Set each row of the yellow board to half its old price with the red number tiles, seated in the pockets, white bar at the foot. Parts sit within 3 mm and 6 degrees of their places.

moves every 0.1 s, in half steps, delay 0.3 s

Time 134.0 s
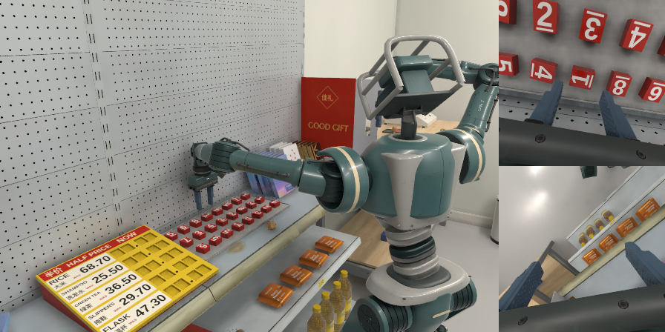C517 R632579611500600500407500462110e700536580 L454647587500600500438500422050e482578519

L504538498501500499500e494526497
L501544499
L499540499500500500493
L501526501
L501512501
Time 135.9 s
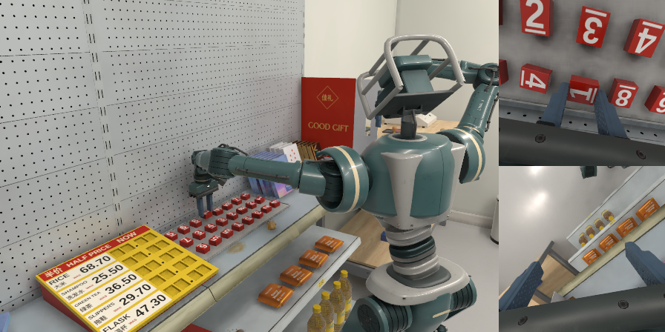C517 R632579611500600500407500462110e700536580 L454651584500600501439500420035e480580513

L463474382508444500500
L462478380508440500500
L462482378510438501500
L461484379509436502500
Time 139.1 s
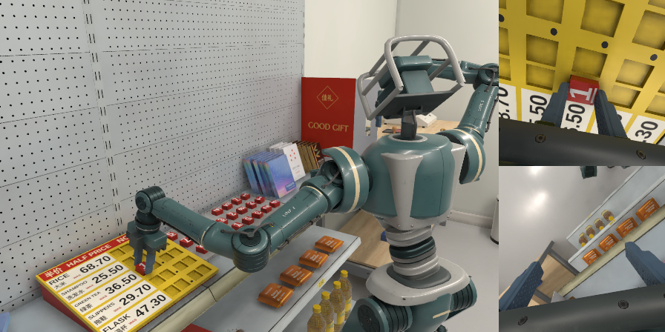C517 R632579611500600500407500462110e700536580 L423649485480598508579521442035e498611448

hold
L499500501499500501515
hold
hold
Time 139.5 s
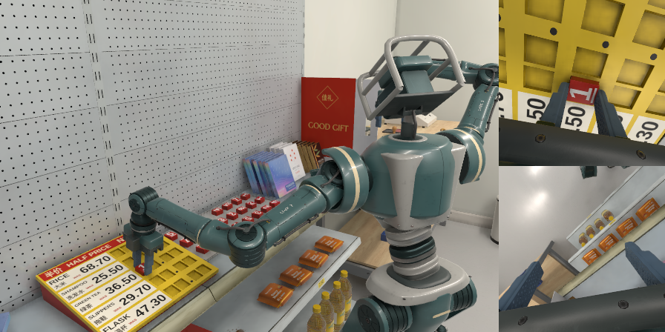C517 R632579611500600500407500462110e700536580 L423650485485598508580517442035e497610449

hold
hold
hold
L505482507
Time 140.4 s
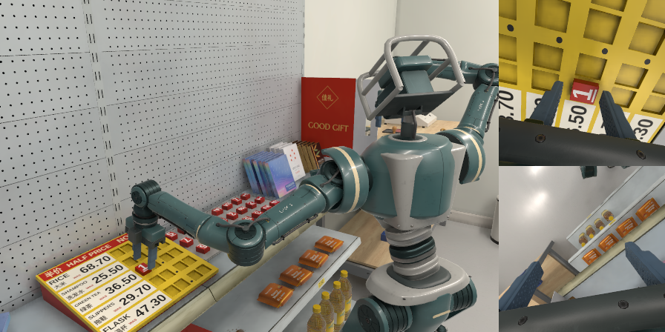C517 R632579611500600500407500462110e700536580 L425643492485599508580517442050e495608450

L533494628497500492500e457446561
L534502630497502492500
L530508631498502493500
L532518630497500492500
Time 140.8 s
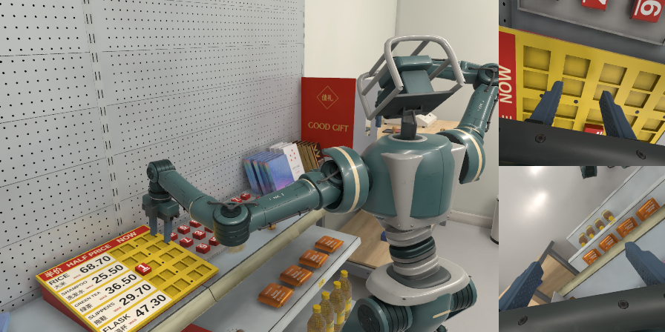C517 R632579611500600500407500462110e700536580 L432640519490599505580511441050e486599461

L532522630497500492500
L532526630498502493500
L531530621498502493500
L526530609
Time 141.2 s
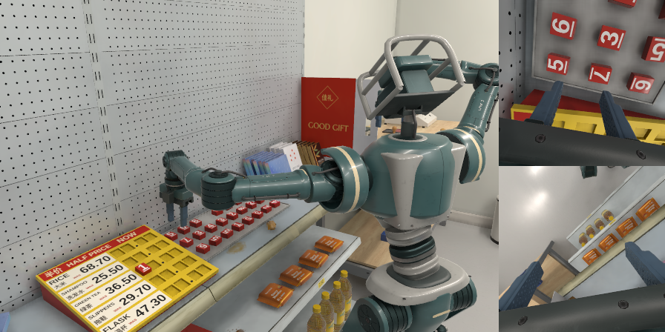C517 R632579611500600500407500462110e700536580 L439643548496600501580504441050e479584482

L519524584500500497500
L513514554
L507506528
hold
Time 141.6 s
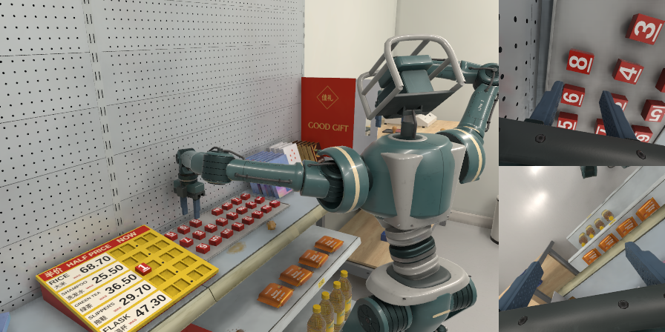C517 R632579611500600500407500462110e700536580 L445648571499600499580500440050e479580505

hold
hold
hold
hold
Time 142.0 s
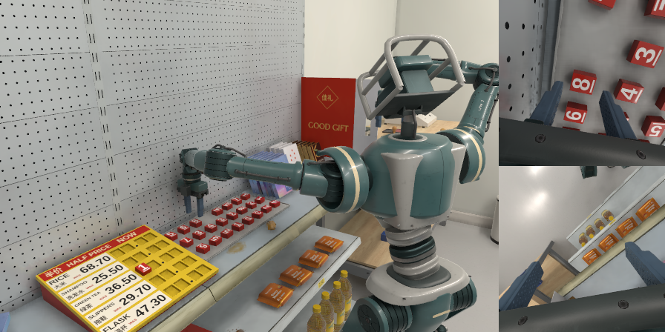C517 R632579611500600500407500462110e700536580 L446649574499600499580500440050e479580509

L497500500
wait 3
L503516497501500499500
L504532496
L501538496
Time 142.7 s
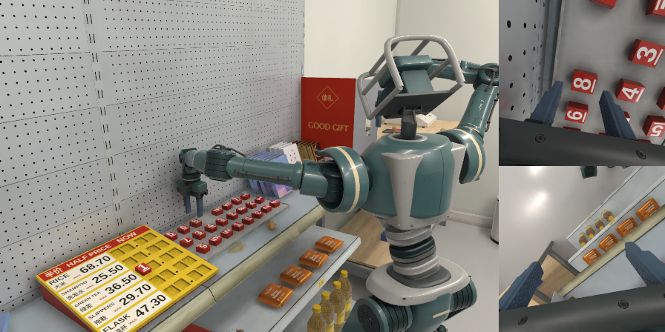C517 R632579611500600500407500462110e700536580 L445649574499600500580500440050e479580509

L501534499500500500493
L500522500
hold
L500502500
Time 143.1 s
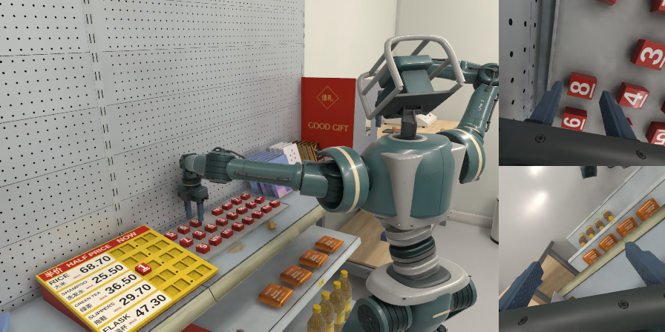C517 R632579611500600500407500462110e700536580 L446656573500600500580500440050e479583508

L500500500500500500482
L500500500
hold
hold
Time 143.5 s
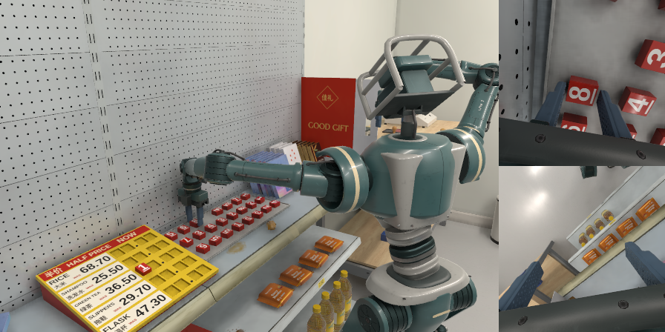C517 R632579611500600500407500462110e700536580 L446658573500600500580500440038e479583509

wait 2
L498476496
L498452485
L490442445502500504500
L478442405502500507500
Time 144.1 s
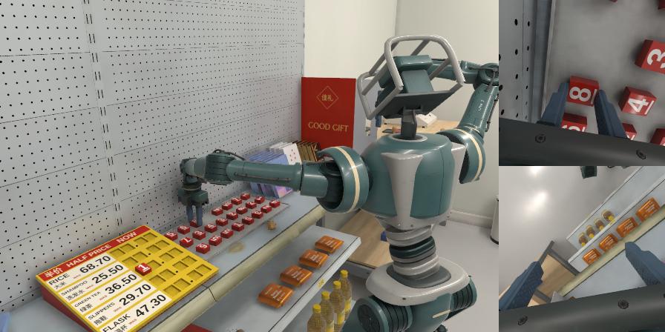C517 R632579611500600500407500462110e700536580 L446658573500600500580500440035e479583509

L472452381503500508500
L471462373503498508500
L473472371503498511500
L471478367503498511500
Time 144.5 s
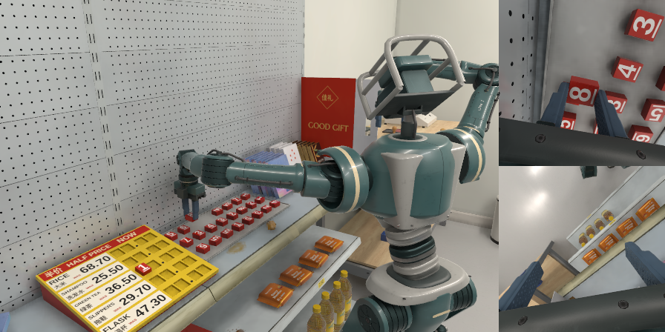C517 R632579611500600500407500462110e700536580 L443645559496600502580504440035e478583487

L471482364503498511500
L470486366502498513500e548572417
L470490366502498513500
L471494370503500511500
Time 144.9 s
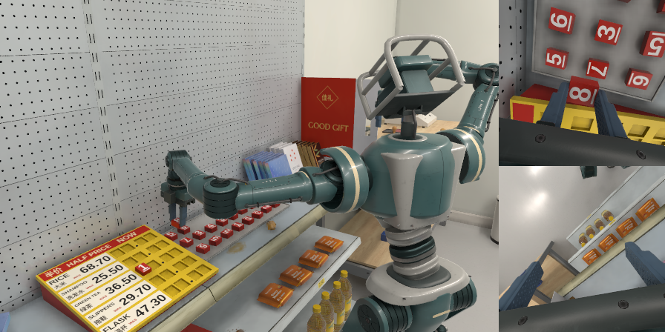C517 R632579611500600500407500462110e700536580 L437639531488599506580513441035e485596463

L475500384502500510500e544540454
L480504405500498506500e534528468
L485506430500498503500e524518479
L489508455500500503500e513508488
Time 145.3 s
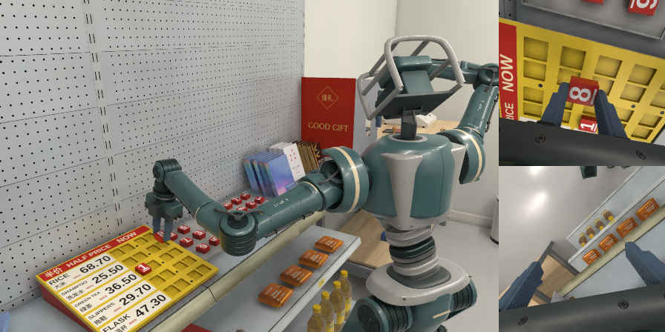C517 R632579611500600500407500462110e700536580 L431637502479597509579522442035e496608449

L495504479e508506494
L500500494
L500500500
hold
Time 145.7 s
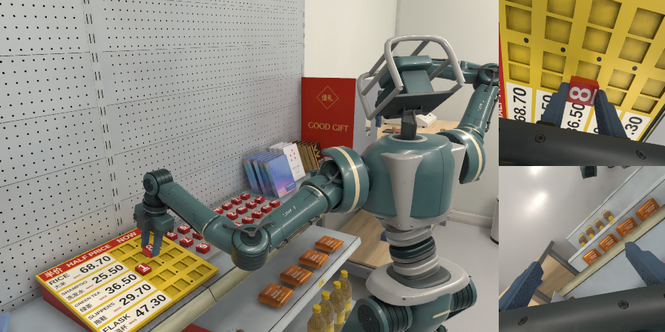C517 R632579611500600500407500462110e700536580 L428638489477597510578525443035e500611446

L500504500
L503516508499500499500
L504532517497500497500
L502538518
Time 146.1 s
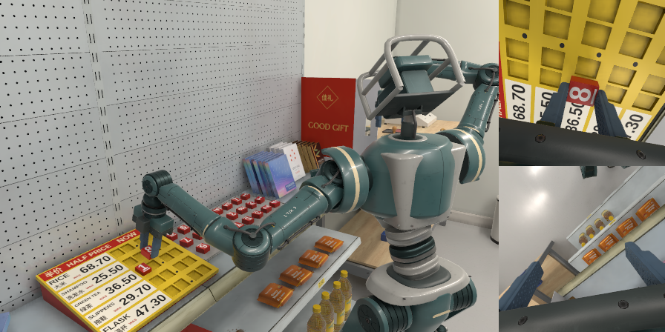C517 R632579611500600500407500462110e700536580 L428638489477597510578525443035e500611446

L502536513
L502526507500500500500
L502516504e501508501
L503510503
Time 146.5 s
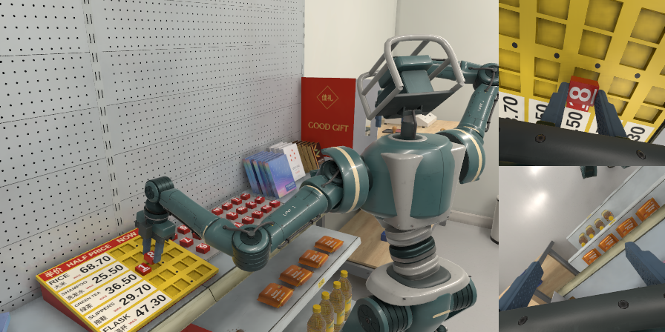C517 R632579611500600500407500462110e700536580 L428646492478597508579523443035e500611446

L501508501
L501506501500500497500
L500506500501500493500
L497508500502502489500
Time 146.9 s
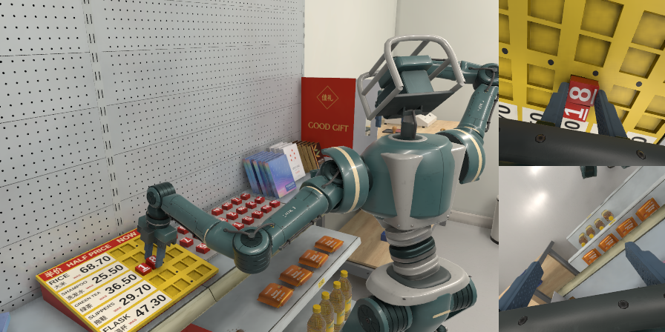C517 R632579611500600500407500462110e700536580 L429649493478597508579523443035e500612446

L496508499501502487500
L497504500
L497502500501500499500
L500502500
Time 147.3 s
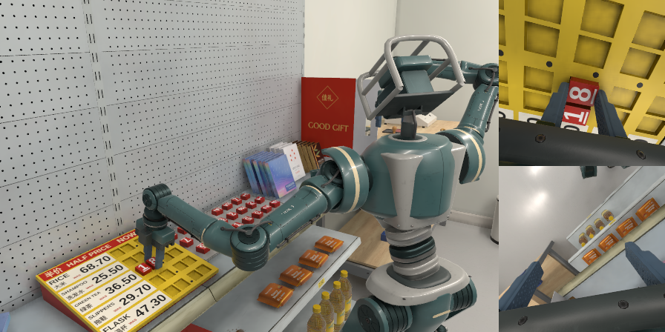C517 R632579611500600500407500462110e700536580 L428650493485598509580517442035e498611448

hold
L500502500500500500515
hold
hold
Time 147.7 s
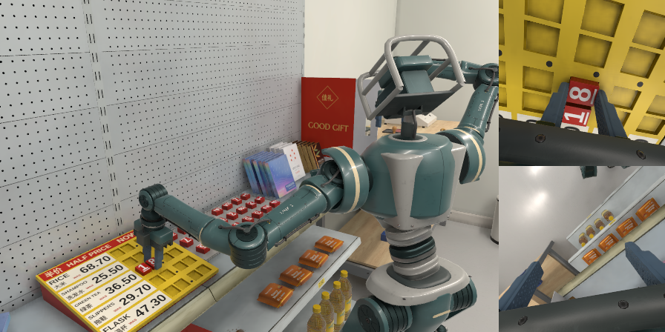C517 R632579611500600500407500462110e700536580 L428650493486599510580517442035e498610448

hold
hold
hold
L506480505
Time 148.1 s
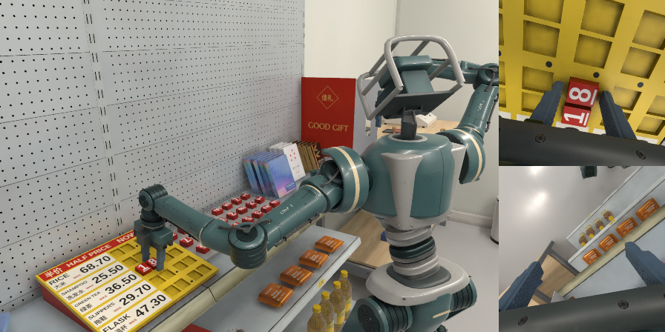C517 R632579611500600500407500462110e700536580 L428650493486599510580517442050e498610448

L515460516
L536460553499500499500e489496512
L555472589497502497500e481494521
L563484610497502497500e475482526
L566492615498502496500e468470533
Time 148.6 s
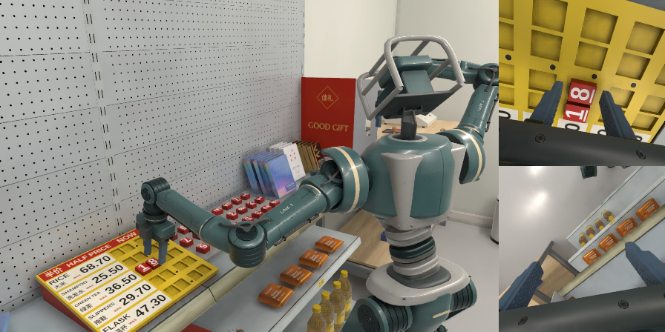C517 R632579611500600500407500462110e700536580 L432644498486599510580517442050e497610449

L566498618498502496500e463462542
L566500621497502495500e458452553
L566504621497502495500
L566504618500502494500
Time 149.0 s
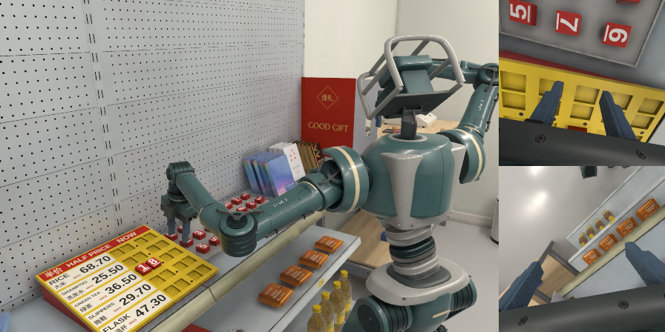C517 R632579611500600500407500462110e700536580 L446642523488599508579514440050e490604456

L568506619498502493500
L566508621498502493500
L566510621500502494500
L568510619498504496500
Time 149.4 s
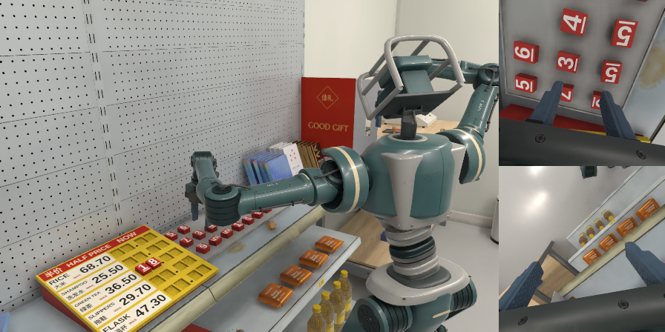C517 R632579611500600500407500462110e700536580 L461643549492600505579509439050e481589473

L568510619497504495500
L566512621498502493500
L566512621500502494500
L565512620500502497500
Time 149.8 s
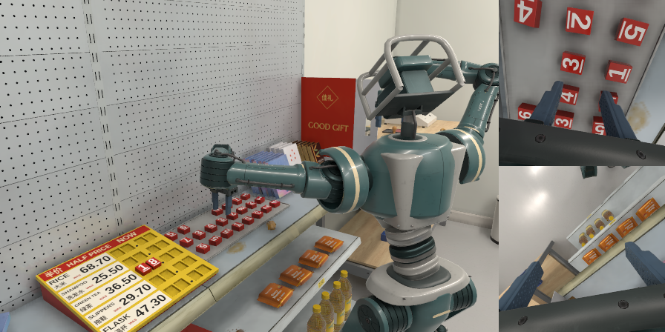C517 R632579611500600500407500462110e700536580 L475645574496600502578504437050e478578500

L562514614500502497500
L557514604500502497500
L544512580500500497500e542504583
L530508554
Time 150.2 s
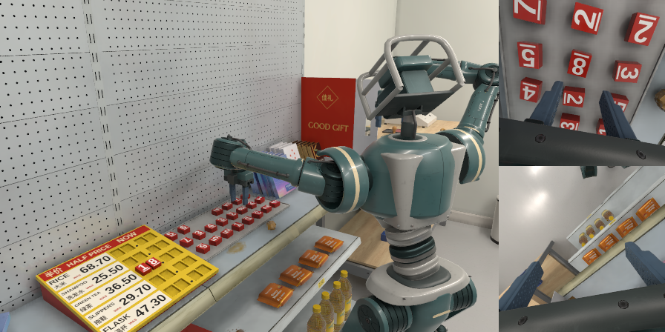C517 R632579611500600500407500462110e700536580 L489647600499600500577501436050e485576527

L514504529
hold
hold
hold
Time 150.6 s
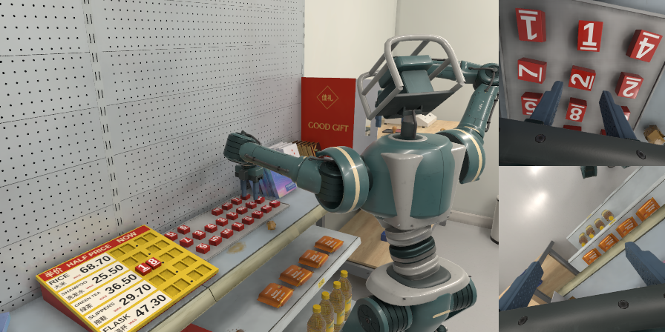C517 R632579611500600500407500462110e700536580 L496649612500600499577500436050e492577540

L499514499501502499500
L499530499
L499538499
L500534500500500500493
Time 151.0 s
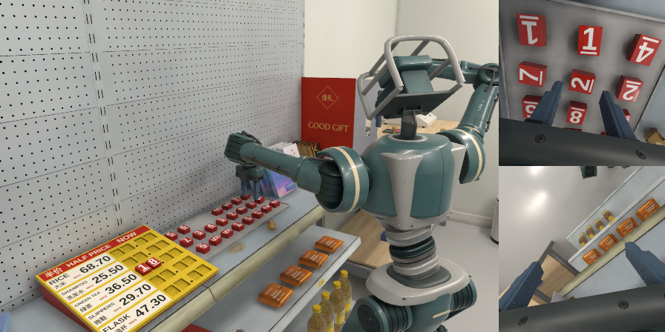C517 R632579611500600500407500462110e700536580 L496650612500600500577500436050e492578540

L500520500
L500510500
hold
hold
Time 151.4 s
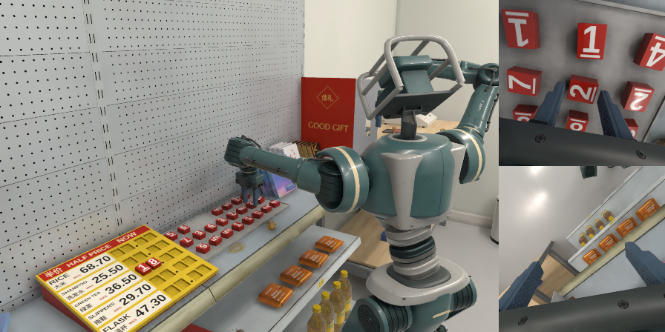C517 R632579611500600500407500462110e700536580 L496657612500600500577500436043e492581540

L500500500500500500482
hold
hold
hold
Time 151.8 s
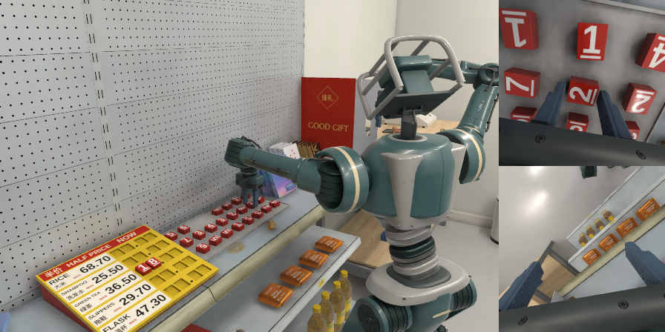C517 R632579611500600500407500462110e700536580 L496658612500600500577500436036e492581541

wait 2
L498478496
L494456486501500501500
L473446452
L453452415502498504500
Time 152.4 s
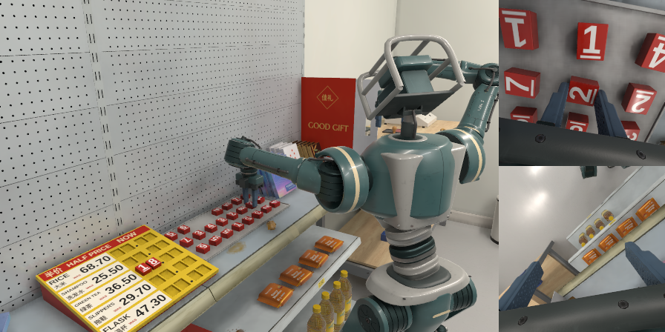C517 R632579611500600500407500462110e700536580 L496656612500600500577500436035e491580540

L442462394502498504500
L438470386500498506500
L438474386502498507500e472500378
L437478385502498507500e482510376
